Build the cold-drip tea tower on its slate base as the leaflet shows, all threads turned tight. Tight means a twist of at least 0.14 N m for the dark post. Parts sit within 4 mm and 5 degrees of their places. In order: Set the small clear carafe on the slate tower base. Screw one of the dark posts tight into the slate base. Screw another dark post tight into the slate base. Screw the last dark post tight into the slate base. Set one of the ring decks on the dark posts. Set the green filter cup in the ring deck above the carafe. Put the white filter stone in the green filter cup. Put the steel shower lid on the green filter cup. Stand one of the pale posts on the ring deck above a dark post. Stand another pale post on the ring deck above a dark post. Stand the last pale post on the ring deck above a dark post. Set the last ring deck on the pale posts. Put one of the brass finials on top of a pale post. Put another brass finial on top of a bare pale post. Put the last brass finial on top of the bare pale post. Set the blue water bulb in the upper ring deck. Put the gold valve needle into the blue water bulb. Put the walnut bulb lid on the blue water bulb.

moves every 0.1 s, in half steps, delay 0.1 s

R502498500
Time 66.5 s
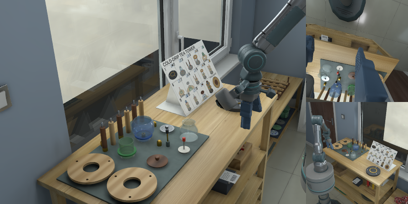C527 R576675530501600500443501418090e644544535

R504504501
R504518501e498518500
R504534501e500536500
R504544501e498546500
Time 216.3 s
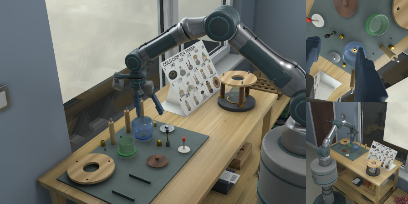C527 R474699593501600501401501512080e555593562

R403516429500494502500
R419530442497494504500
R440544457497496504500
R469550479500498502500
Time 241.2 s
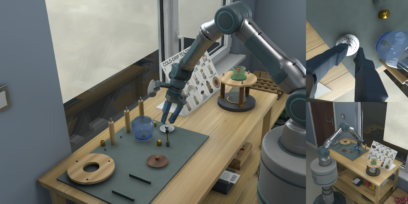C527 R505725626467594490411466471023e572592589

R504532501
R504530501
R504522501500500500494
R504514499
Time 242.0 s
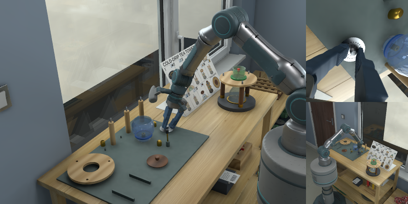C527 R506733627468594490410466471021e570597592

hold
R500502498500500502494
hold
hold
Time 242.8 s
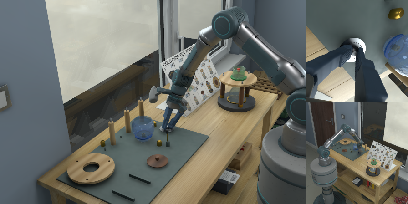C527 R506734627467594489411466471013e570598593

hold
hold
R500476498
R506450501
R528426517
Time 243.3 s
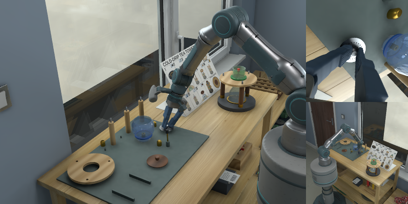C527 R506729627467594489411465471013e572595591

R555418534
R579424550
R593436560
R598442565
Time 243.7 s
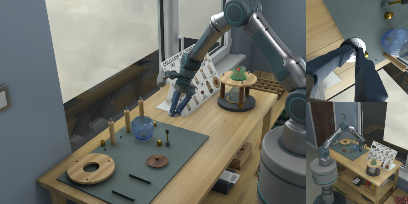C527 R518715635467594490411465471013e581587591

R598442565
R599442563
R599442563
R599442563
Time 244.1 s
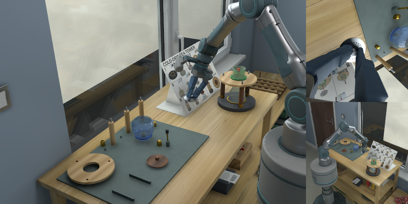C527 R539703650466594489411465472013e595580594

R598442565
R596442565
R597440563
R597440563
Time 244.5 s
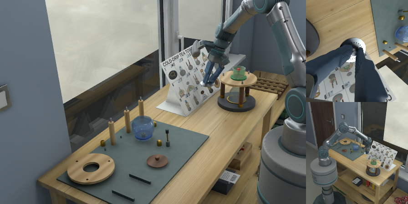C527 R563690666466594489411465472013e610577596

R599442563
R599442563500500498500
R597442561
R593442560
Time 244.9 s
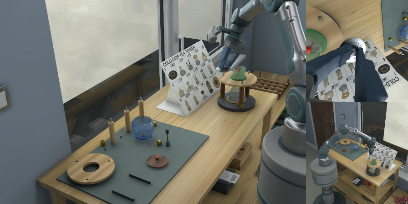C527 R584678680467594489411465472013e619579600

R588450557
R572476545
R552504531
R526530515
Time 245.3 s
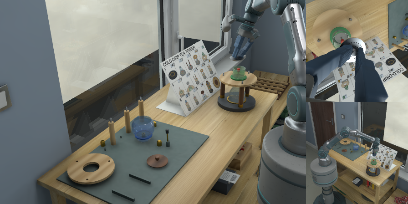C527 R598672690467594489411465472013e625582605

R510538504
R500526498
R500508498
R501498496
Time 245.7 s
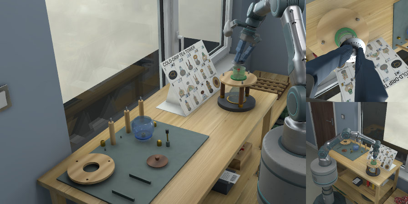C527 R600679691467594489411465472013e627586608

hold
R501498496
R503508494
R507520493
R505522493
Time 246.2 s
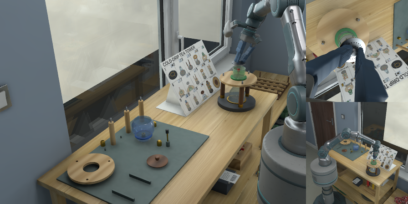C527 R601680691467594489411465471013e627586609

R503518494
R501516496
R500514498
R498508498
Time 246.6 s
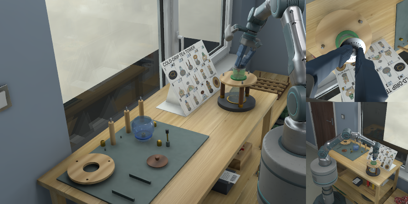C527 R601685690467594489411465471013e627587610

R498500498
R498498498
hold
hold
R500498498500500500510
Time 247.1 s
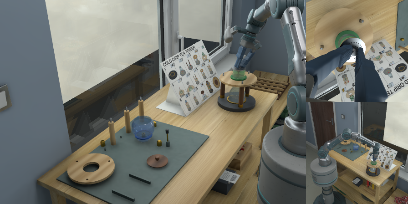C527 R601686691467594489411465471013e627587610

R500498498500500500504
hold
R501498496
hold
R499494496
R497490495
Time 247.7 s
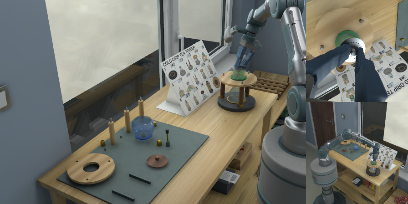C527 R601686691467594489411465472017e627587610

R499490496
hold
hold
hold
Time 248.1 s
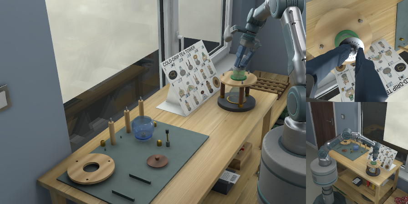C527 R601685691467594489411465472017e627587610

R499472496
R495448495
R478432488502496498500
R455436478503494496525
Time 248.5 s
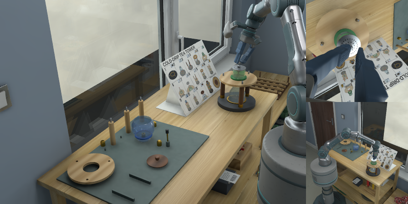C527 R600678690467594489411465471017e626585608

R422458469505488495500
R397488460505482495500
R386508456505478493500
R385512458507478493500
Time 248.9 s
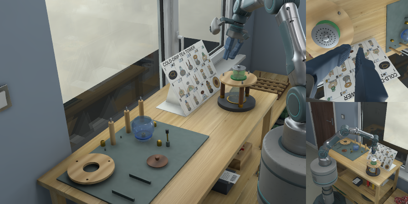C527 R582672684472595489413470461017e619580602

R386512456509478495500
R386512454509480495500
R384512454509480495500
R384514456509480495500
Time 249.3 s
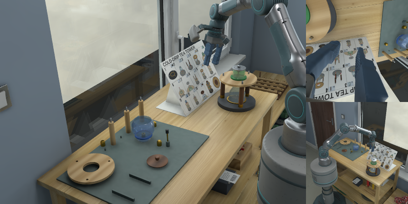C527 R554676674480598491420478444042e603580597

R383514458509478495500
R386512456509478495500
R384512456511480498500
R384512456511480498500
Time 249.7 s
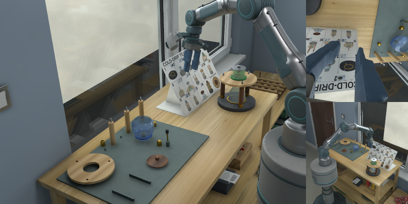C527 R529680665485599495429486431042e589583594

R384512456511480498500
R384514456511480498500
R384514456510480500500
R384512456510478500500
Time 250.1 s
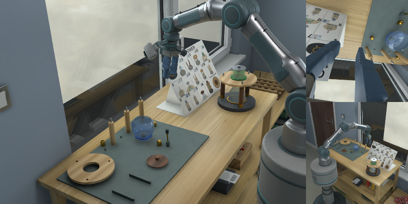C527 R506682658487599500439492421042e579588591

R385512458510480500500
R389514459510480500500
R409530464508484501500
R433544474506490501500
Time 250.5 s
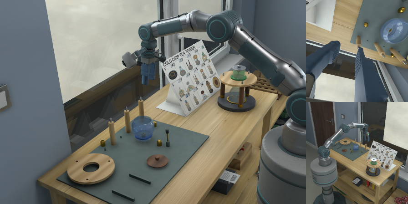C527 R482686649488599505452499412042e564599588

R466550486
R491546494502498502500
R502526498
hold
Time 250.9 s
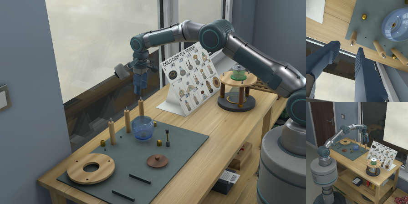C527 R475697647488599507455501411042e558608587

hold
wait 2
R504498501
hold
hold
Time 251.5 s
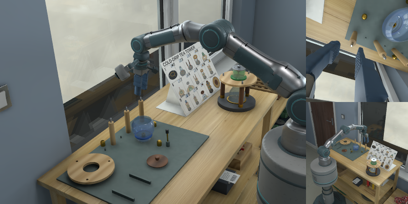C527 R475697647487599507455500411042e558608587

hold
R500520500
R500546502
R500564500
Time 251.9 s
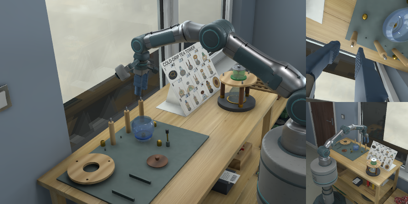C527 R475699647487599507455500411042e558608588

R502566500500500500500
R504556501
R504544503
R504522503
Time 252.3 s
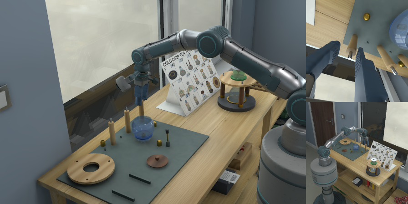C527 R475713648488599506455500411042e555615590

R504508501
hold
hold
R502496498500500500460
R502496498500500500460
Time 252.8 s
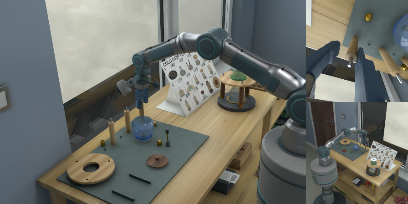C527 R476716648488599507455500411042e555617590

R502498498500500500460
R500498498500500500465
hold
hold
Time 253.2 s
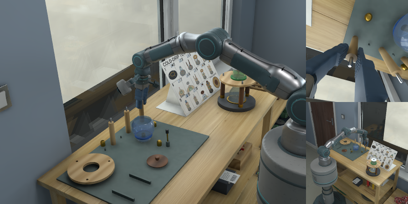C527 R476716648488599506455500411022e555617590

hold
hold
R503474496
R503446496
R504410499
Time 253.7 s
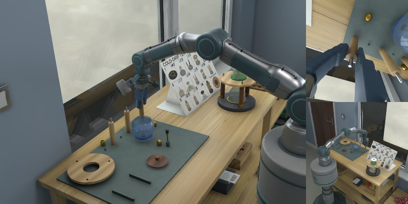C527 R475713648488599507455500411022e556614590

R506390499
R517380505
R535384510
R561398521
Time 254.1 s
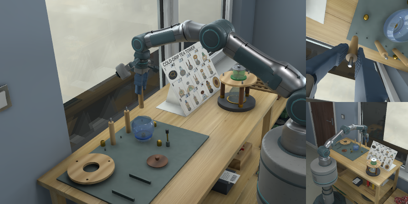C527 R478690649488599507455500411022e561603587

R584416529
R600440535
R609460541
R614474544
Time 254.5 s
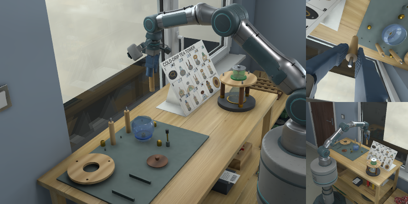C527 R493676655487599507455500411022e571592587

R617478542
R617478540
R617476540
R615476542
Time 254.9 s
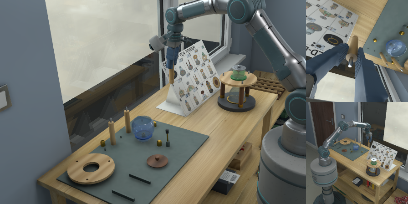C527 R517671664487599506455500411022e585582589

R615478542
R615478540
R615478540
R615478540
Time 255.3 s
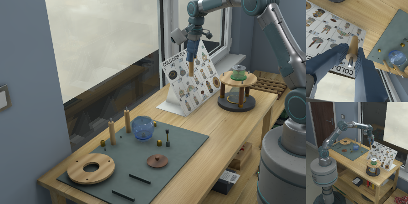C527 R542667674487599506455500411022e597577590

R615476542
R615476540
R615478540
R615478540
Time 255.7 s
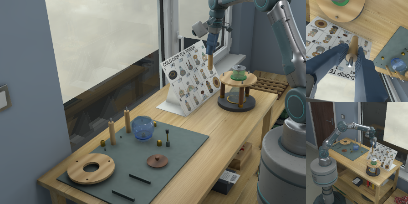C527 R567662683487599506455499411022e608574592

R615476540
R615476540
R615478542
R611486539
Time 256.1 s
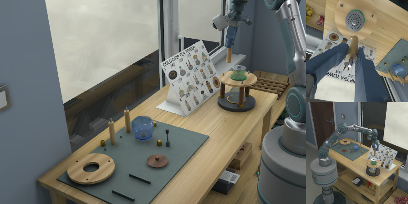C527 R591658692487599506455499411022e618575596

R603498536
R579526526
R550552517501500496500
R523558506
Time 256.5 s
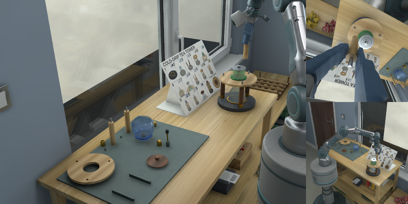C527 R613659700487599506455499411022e627579602

R506548501
R501526496
hold
hold
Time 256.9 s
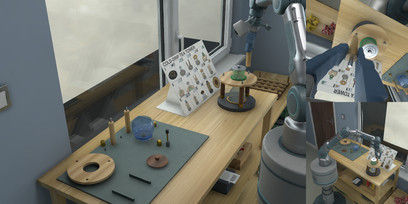C527 R616670701488599506455500411022e627582605

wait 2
R499496496
hold
R499496496
hold
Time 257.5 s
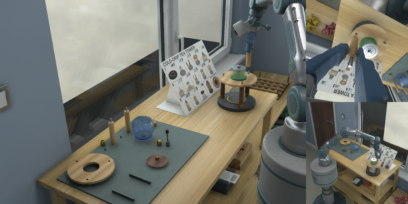C527 R615669701488599506455500411022e627582605

hold
R505510493
R510522491
R509526493
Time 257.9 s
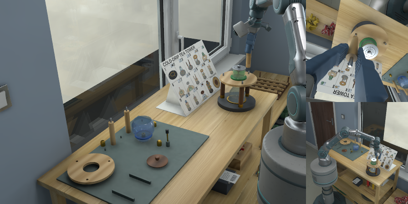C527 R616672701488599506455500411022e628582605

R505520497
R503518496
R501516496
R501518496
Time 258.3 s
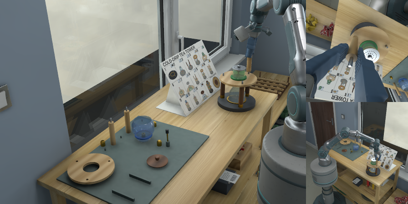C527 R617676700488599506455500411022e628582605

R501520496
R500512498
R500502498
hold
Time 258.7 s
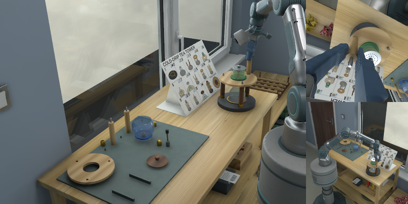C527 R617680701488599506455500411022e628584606

R501498496
hold
hold
R501498496500500500513
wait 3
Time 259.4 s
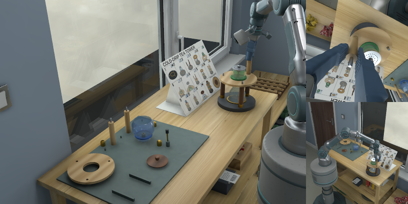C527 R617680700488599506455500411027e628583606

hold
hold
R499496496
R499496494
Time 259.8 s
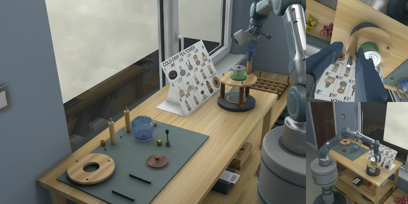C527 R617680700488599506455500411035e628583606

R499496494
R499496494
hold
hold
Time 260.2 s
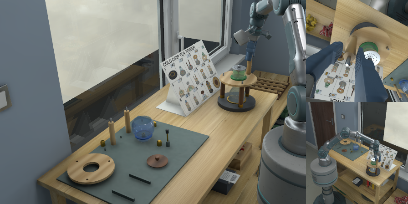C527 R616680700488599506455500411035e628583606

hold
hold
hold
hold
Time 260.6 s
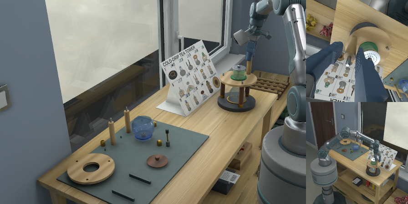C527 R616680700488599506455500411035e628583606

hold
R500474498
R499446496
R490416490
R475402482500500500507
